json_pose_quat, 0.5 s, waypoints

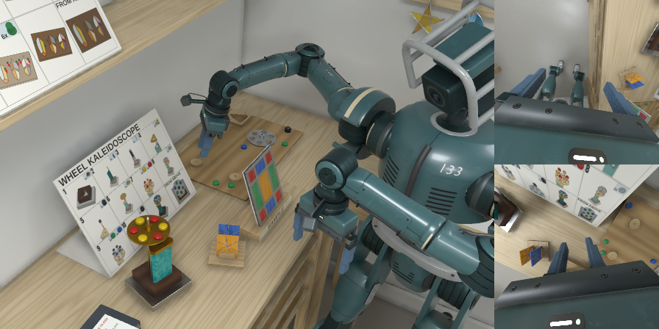R 264 -575 226, 22 -13 -97, -53 -85 0, 34. L 415 -31 339, 0 0 -100, 0 -100 0, 110. Base. Camera 1119 415 1145, -58 -55 -60, -72 69 6
{"right": {"position": [0.264, -0.575, 0.226], "rotation": [0.035, 0.953, -0.274, 0.123], "gripper": 0.034}, "left": {"position": [0.415, -0.031, 0.339], "rotation": [0.000, 1.000, 0.000, 0.000], "gripper": 0.110}, "base": [0.000, 0.000, 0.000]}

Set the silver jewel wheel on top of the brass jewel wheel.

{"right": {"position": [0.086, -0.639, 0.172], "rotation": [0.021, 0.954, -0.292, 0.068]}}
